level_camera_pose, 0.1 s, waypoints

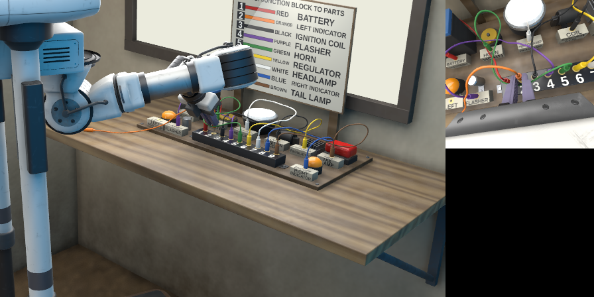R 4 649 1909, 40 77 49, 78 0 -63, 10. Base. Camera 727, 2 36 93, 100 -5 0
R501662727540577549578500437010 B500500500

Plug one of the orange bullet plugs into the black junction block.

R501663727540577549578500437000
